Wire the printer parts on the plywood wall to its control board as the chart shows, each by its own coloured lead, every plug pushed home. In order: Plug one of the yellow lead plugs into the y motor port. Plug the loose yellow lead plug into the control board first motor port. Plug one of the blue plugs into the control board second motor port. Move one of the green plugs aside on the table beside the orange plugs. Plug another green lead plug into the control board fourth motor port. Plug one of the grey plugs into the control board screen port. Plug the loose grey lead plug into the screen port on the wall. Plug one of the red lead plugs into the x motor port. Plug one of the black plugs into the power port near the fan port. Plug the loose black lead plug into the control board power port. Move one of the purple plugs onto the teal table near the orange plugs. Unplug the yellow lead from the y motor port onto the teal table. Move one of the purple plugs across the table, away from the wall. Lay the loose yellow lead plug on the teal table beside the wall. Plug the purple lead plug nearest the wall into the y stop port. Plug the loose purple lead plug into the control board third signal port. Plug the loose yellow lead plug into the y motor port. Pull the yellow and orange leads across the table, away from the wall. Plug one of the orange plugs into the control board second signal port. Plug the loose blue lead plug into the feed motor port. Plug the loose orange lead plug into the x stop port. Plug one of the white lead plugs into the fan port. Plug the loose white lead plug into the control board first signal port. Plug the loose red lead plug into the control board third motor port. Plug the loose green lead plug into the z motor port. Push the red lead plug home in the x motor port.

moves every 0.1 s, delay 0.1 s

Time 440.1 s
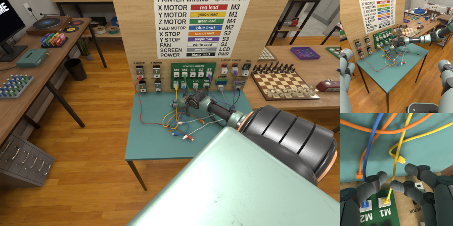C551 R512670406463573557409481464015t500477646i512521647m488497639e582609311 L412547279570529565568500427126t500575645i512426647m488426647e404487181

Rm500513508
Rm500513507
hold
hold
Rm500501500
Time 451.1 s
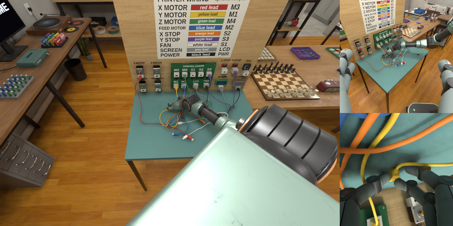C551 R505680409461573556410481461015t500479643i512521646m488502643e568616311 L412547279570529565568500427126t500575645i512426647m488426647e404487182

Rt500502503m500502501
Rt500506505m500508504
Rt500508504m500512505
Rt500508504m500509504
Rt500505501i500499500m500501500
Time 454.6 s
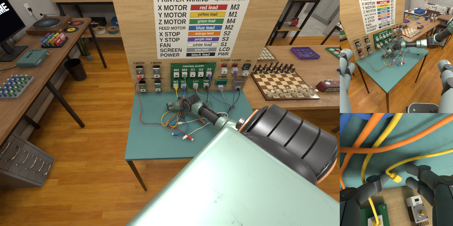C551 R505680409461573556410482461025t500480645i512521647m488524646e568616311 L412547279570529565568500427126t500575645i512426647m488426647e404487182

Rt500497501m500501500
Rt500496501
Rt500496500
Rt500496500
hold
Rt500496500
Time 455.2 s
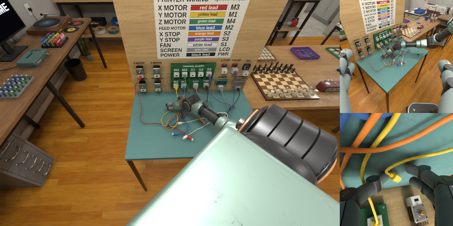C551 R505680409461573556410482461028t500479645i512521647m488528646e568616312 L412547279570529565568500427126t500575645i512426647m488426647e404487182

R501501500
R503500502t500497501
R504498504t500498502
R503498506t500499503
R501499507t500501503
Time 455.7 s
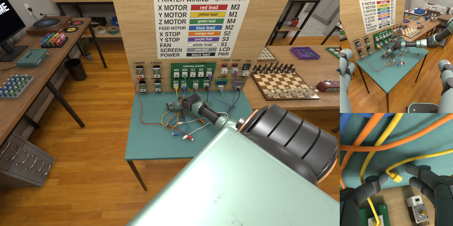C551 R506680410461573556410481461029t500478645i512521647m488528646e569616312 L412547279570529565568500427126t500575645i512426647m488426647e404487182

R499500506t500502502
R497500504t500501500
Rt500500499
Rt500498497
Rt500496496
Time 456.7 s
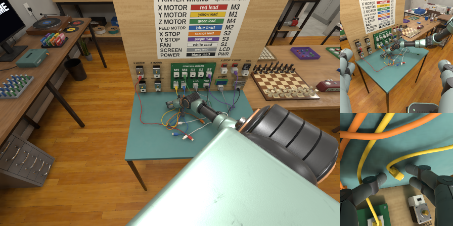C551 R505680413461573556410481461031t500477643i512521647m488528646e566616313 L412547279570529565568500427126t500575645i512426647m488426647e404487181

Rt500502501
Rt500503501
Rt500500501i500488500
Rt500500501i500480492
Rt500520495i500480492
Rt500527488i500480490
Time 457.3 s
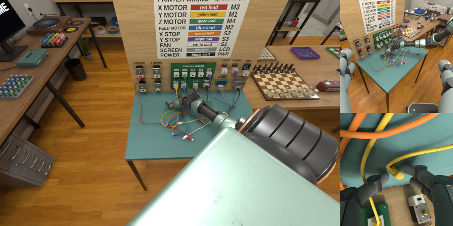C551 R505680413461573556410481461024t500480646i512513646m488529646e566616313 L412547279570529565568500427126t500575645i512426647m488426647e404487182

Rt500529484i500482489
Rt500530480i500481489
Rt500529479
Rt500528478
Rt500526479
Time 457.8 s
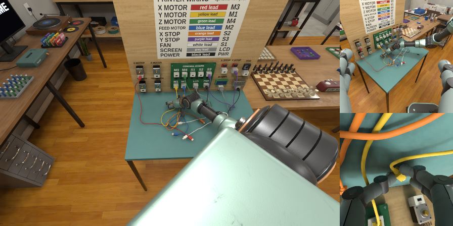C551 R505680412461573556410481461010t500494641i512514644m488529646e566616313 L412547279570529565568500427126t500575645i512426647m488426647e404487181

Rt500521483i500472486
Rt500518486i500469484
hold
hold
R496491498
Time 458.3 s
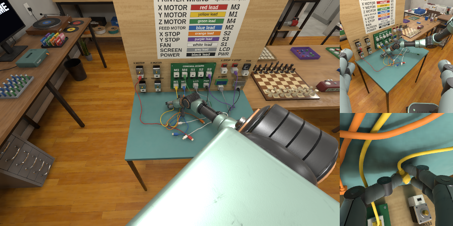C551 R505680413461573556410481461006t500500636i512518646m488530647e566616313 L412547279570529565568500427126t500575645i512426647m488426647e404487181

R489483496500500499500
R482479494498501495500
R476480493496503489500
R472484494493504481500
R470488495491506474500
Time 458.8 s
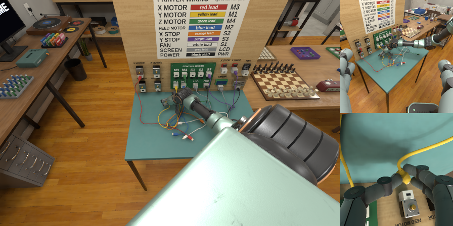C551 R497673410470579554407490464006t500500636i512518646m488530647e562617314 L412547279570529565568500427126t500575645i512426647m488426647e404487181

R468493495490507471500
R467498495490507472500
R470506495492505478500
R474512495494503485500
R482516495497501492500
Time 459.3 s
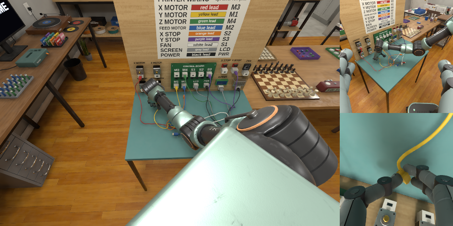C551 R483673408513590541408526472006t500501636i512518646m488530647e525615319 L412547279570529565568500427126t500575645i512426647m488426647e405487181

R490516497
R496511498
hold
hold
hold
Rt500489500i500510500m500497500
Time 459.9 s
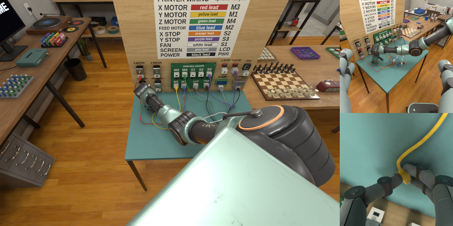C551 R478679407518590539409530472006t500501636i512518646m488530647e514610321 L412547279570529565568500427126t500575645i512426647m488426647e404487181

Rt500488498i500512499m500496500
Rt500490496m500495500
Rt500485501i500510500m500499500
Rt500492505i500500501m500501500
Rt500496506i500495502m500502500
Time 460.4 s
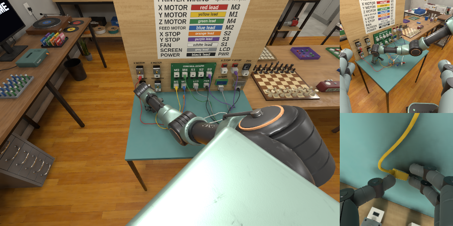C551 R478678407517590539409530472022t500489633i512528645m488526647e514610321 L412547279570529565568500427126t500575645i512426647m488426647e404487181

Rt500502504i500490502m500502500
Ri500489502
Ri500489500
Ri500498499
Rt500497502i500504499
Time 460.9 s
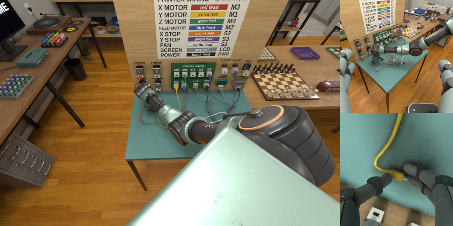C551 R478679407517590539409530472021t500486640i512518647m488529647e514610321 L412547279570529565568500427126t500575645i512426647m488426647e404487181

Rt500494504i500508500
Rt500493504
R501498499t500494504i500504500
R502493500500496504500t500496502
R504489501500490509500
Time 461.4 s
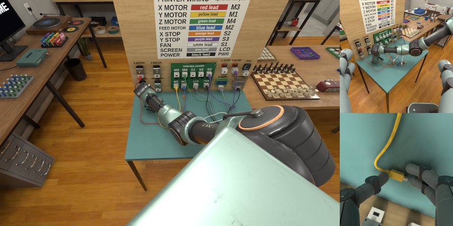C551 R478678407517590539409530472030t500479644i512523647m488529647e514610321 L412547279570529565568500427126t500575645i512426647m488426647e404487181

R507490502500482516500
R508493504501476522500t500499501
R509496505501474524500
R508498506501475523500
R506499506501477522500
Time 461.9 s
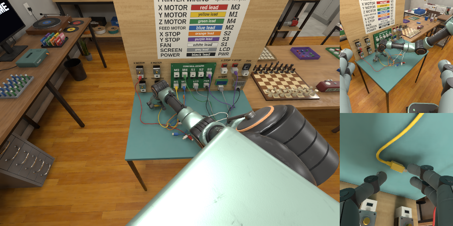C551 R479675409478589539418504443033t500476646i512525647m488529647e536617320 L412547279570529565568500427126t500575645i512426647m488426647e404488181

R506500506501478520500
R507500507501482517500
R507499508501486514500
R505499505501491509500
hold
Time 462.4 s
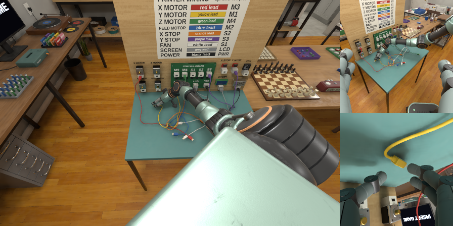C551 R481675412439575525445483418033t500476646i512525647m488529647e548611326 L412547279570529565568500427126t500575645i512426647m488426647e404487181

R500499499
hold
Rt500501500i500503500m500496500
Rm500489502
hold
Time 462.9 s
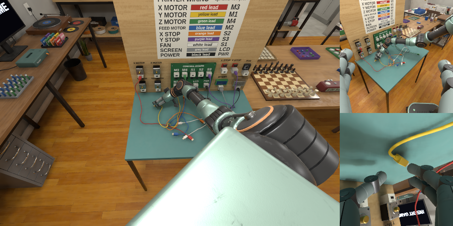C551 R482675413436573524448482417033t500476646i512525647m488528647e547610327 L412547279570529565568500427126t500575645i512426647m488426647e404487181

Rm500488501
Rm500486498
Rm500489498
hold
hold
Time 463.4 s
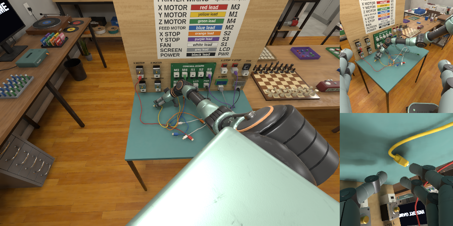C551 R482675413436573524448482417025t500477646i512527647m488511647e547610327 L412547279570529565568500427126t500575645i512426647m488426647e404487181

hold
hold
R499501498500496499500
R498504498501492498500
R497506498502491498500
R498506498502492498500
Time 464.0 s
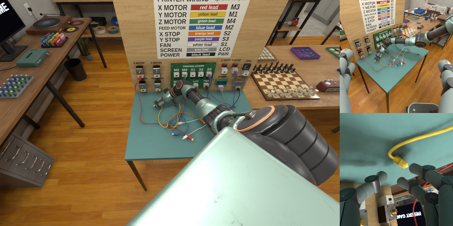C551 R481676413436574520453483414023t500477646i512527647m488508647e545609329 L412547279570529565568500427126t500575645i512426647m488426647e404487181

R499505498501495499500
R500503498
R500502498
R500501497
R501501496
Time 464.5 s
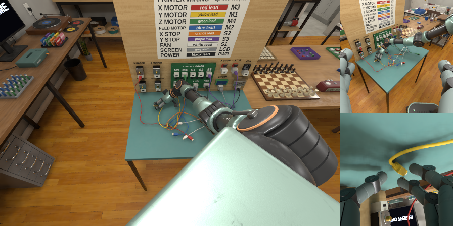C551 R480679412435574517459485410023t500477646i512527647m488508647e541608331 L412547279570529565568500427126t500575645i512426647m488426647e404487181

R501501495
R501500495
R500500495
R501500494
R500500495
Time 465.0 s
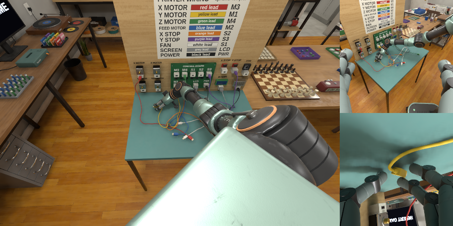C551 R481680410435574517459485410023t500477646i512527647m488508647e543609329 L412547279570529565568500427126t500575645i512426647m488426647e404487181

R501501496
R500500496
hold
R500500498m500501501
Rm500502501
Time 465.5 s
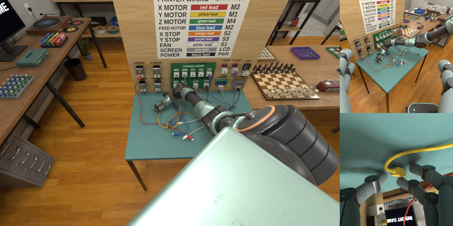C551 R480680409435574517459485410023t500477646i512527647m488507646e544610328 L412547279570529565568500427126t500575645i512426647m488426647e404487181

Rt500501500m500503502
hold
hold
Rm500501500
Rm500499499
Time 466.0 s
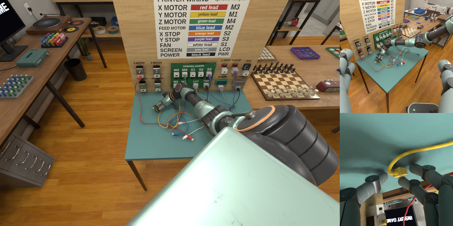C551 R480680409435574517459485410023t500478646i512527647m488510648e544610328 L412547279570529565568500427126t500575645i512426647m488426647e404487181

Rm500497497
Rt500499500m500495497
Rm500495497
Rt500498499m500498499
Rt500497499m500501501
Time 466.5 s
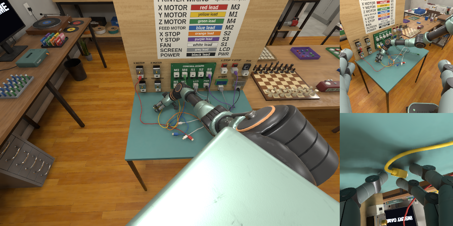C551 R480680409435574517459485410021t500478646i512527647m488506645e544610328 L412547279570529565568500427126t500575645i512426647m488426647e404487181

R501499499t500497500m500503502
hold
Rt500499502m500504503
Rt500501502m500505503
Rt500503502m500506503
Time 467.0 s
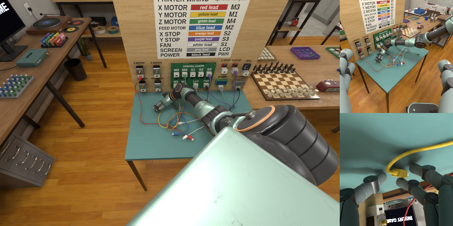C551 R480680409435574517459485410024t500476646i512527647m488508647e544610328 L412547279570529565568500427126t500575645i512426647m488426647e404487181

Rt500504501
Rt500504500m500502501
Rt500503498m500498499
Rt500500497m500494497
Rt500498498m500491495
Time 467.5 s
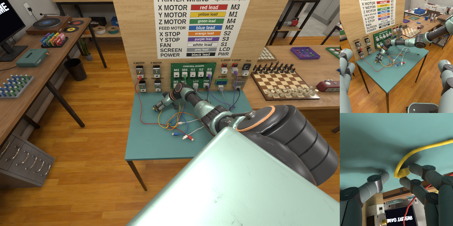C551 R480680409435574517459485410022t500481646i512527647m488512649e544610328 L412547279570529565568500427126t500575645i512426647m488426647e404487181

Rt500497500m500491494
Rm500494496
Rt500498501i500501500m500501501
Rt500497501m500505503
Rt500497502m500505504
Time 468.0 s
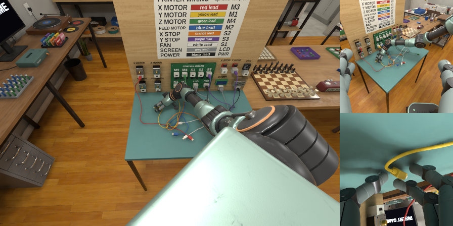C551 R480680408435574517459485410019t500479645i512528647m488502643e544610328 L412547279570529565568500427126t500575645i512426647m488426647e404487181

Rt500497502m500504502
hold
hold
Rt500499499
hold
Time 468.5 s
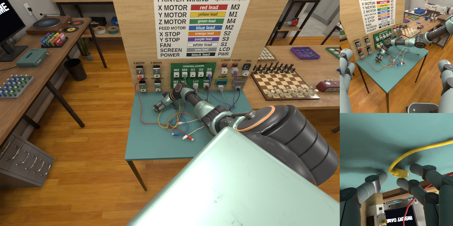C551 R480680409435574517459485410024t500477646i512528647m488508646e544610328 L412547279570529565568500427126t500575645i512426647m488426647e404487181

R500500499500498499500t500500498
R500499498501495499500t500500498i500499500
R500498497501494499500t500501498
R500498497501494498500t500501500m500501501
R500498497501494498500t500500501
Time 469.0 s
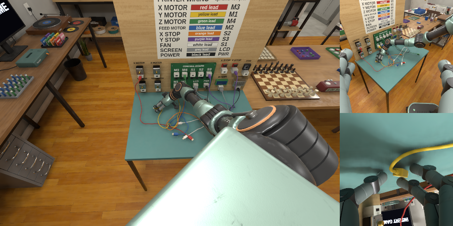C551 R480680408435575514464486408023t500478644i512528647m488507646e543610329 L412547279570529565568500427126t500575645i512426647m488426647e404487181

R499499497500494499500t500500502
R500500497500496499500m500502501
R500500497500497499500m500502502
R501501498501498499500m500503502
hold
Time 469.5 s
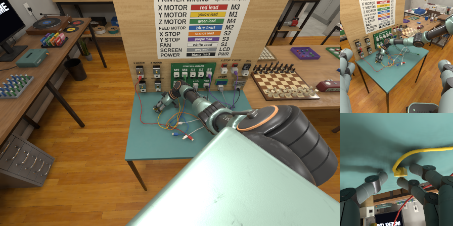C551 R480680407436577509472488405023t500478646i512528647m488508647e541608331 L412547279570529565568500427126t500575645i512426647m488426647e404487181

Rm500501500
Rm500500499
Rm500499498
Rm500498498
Rm500498498
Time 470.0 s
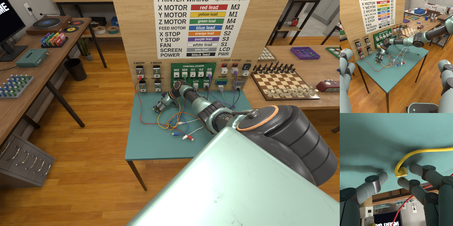C551 R480680407436577509472488405023t500478646i512528647m488509647e541608331 L412547279570529565568500427126t500575645i512426647m488426647e404487181

Ri500501500m500499499
Rm500500501
R501500499500500500500m500501502
hold
Ri500501501m500502502
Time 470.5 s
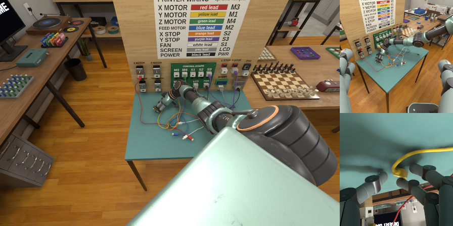C551 R480680407436577509472488405022t500478646i512528646m488507646e541608331 L412547279570529565568500427126t500575645i512426647m488426647e404487181

Rm500503502
Ri500501501m500505502
Rm500505502
Rm500506501
hold
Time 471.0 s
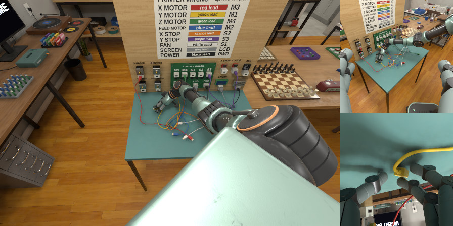C551 R480680407436577509473488405023t500478646i512528647m488508647e541608331 L412547279570529565568500427126t500575645i512426647m488426647e404487181

Ri500499499m500503500
Rm500499499
Ri500498498m500496499
hold
Ri500498499
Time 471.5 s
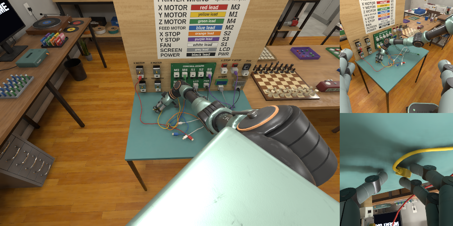C551 R480680407436577509473488405025t500478646i512528646m488511647e541608331 L412547279570529565568500427126t500575645i512426647m488426647e404487181

Rm500497500
Rt500499500i500500501m500498500
Ri500501502m500499500
Ri500502503m500501500
Ri500503503
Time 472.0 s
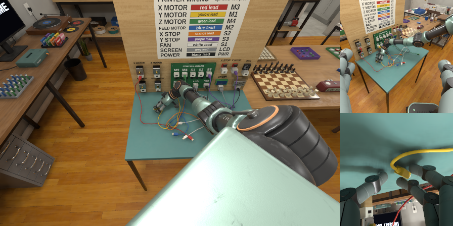C551 R480680407436577509472488405022t500478646i512527646m488507647e541608331 L412547279570529565568500427126t500575645i512426647m488426647e404487181

Ri500504502
Ri500505501
Ri500496500
Ri500487500
hold
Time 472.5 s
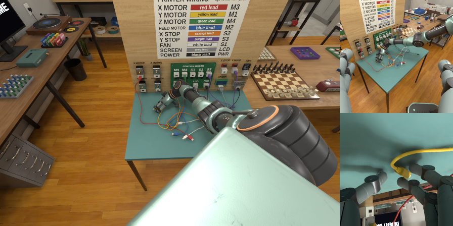C551 R480680407436577509472488405023t500477646i512527647m488508647e541608331 L412547279570529565568500427126t500575645i512426647m488426647e404487181

hold
hold
hold
hold
hold
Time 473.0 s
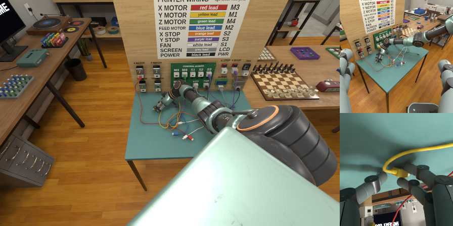C551 R480680407436577508473488405020t500477646i512521649m488508647e541608332 L412547279570529565568500427126t500575645i512426647m488426647e404488182

hold
hold
Rt500509500
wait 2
Rm500501501
Rm500501500
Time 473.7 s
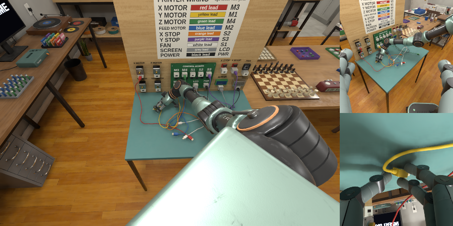C551 R480680407436577508473488405012t500485646i512521649m488508647e540608332 L412547279570529565568500427126t500575645i512426647m488426647e404488182

hold
hold
Rm500499500
hold
hold
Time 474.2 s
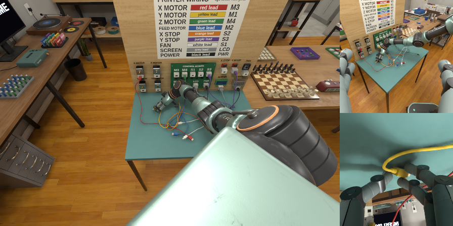C551 R480680407436577508473488405012t500486646i512521649m488508646e541608332 L412547279570529565568500427126t500575645i512426647m488426647e404487182

hold
R499501499m500501500
R498501498
R498501498
hold
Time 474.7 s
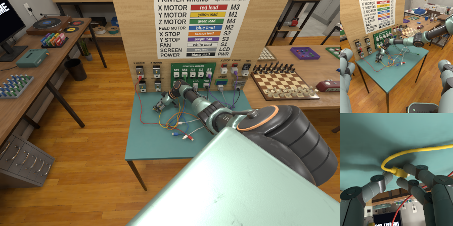C551 R479680407436577508472488405010t500486646i512519648m488507646e541608331 L412547279570529565568500427126t500575645i512426647m488426647e404487182

Rm500502501
Rt500501499m500503501
Rt500511497i500492499m500504502
Rt500522489i500481492
Rt500521490
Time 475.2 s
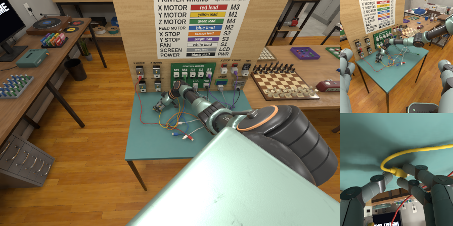C551 R479680407436577509472488405009t500487645i512518648m488508647e541608331 L412547279570529565568500427126t500575645i512426647m488426647e404487182

Rt500512494i500484493m500501500
Rt500504499i499487495m500499500
Rt500502500i498489496m500497499
Rt500501500i498490496m500496498
R499500499
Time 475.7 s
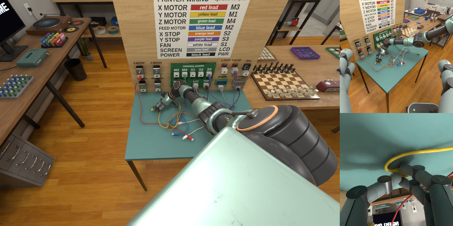C551 R479680407436577509472488405000t500499641i512513647m488509647e541608330 L412547279570529565568500427126t500575645i512426647m488426647e404487181

Rm500500499
Rm500501500
Ri500492497
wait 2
Rt500482503i500512500
Rt500484501i500509498
Rt500485500i500509498
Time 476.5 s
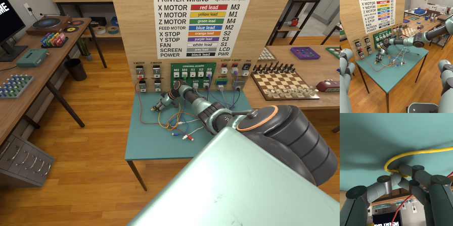C551 R479680407436577509472488405000t500497641i512513646m488508646e541608330 L412547279570529565568500427126t500575645i512426647m488426647e404487181

Rt500484499i500513499
Rt500481500i500508501
Rt500478502i500505502
Rt500484504
Rt500493506
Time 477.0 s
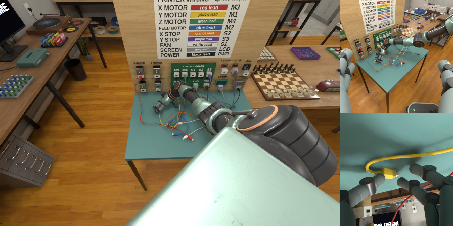C551 R479680407436577509473488405031t500470641i512528646m488508646e541608330 L412547279570529565568500427126t500575645i512426647m488426647e404487181

hold
hold
hold
hold
R500503498498502500500
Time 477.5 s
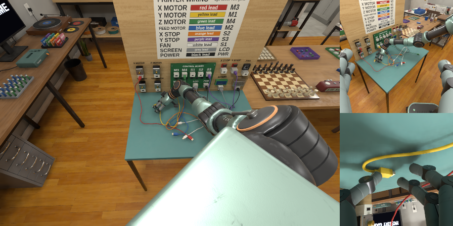C551 R479679407436577510472489405031t500469645i512527646m488508646e541608331 L412547279570529565568500427126t500575645i512426647m488426647e404488182

R501503497498504500500
R503503496498507500500
R505503495497511500500
R507503494496514500500
R508503493495517500500
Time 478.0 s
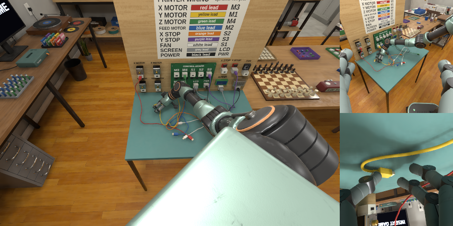C551 R480679406438577516461487409033t500468646i512527646m488508646e547612325 L412547279570529565568500427126t500575645i512426647m488426647e404487182

R508503493496518500500
R508503493498520500500
R509503493498520500500
R509503493498520501500
R509503493499520500500
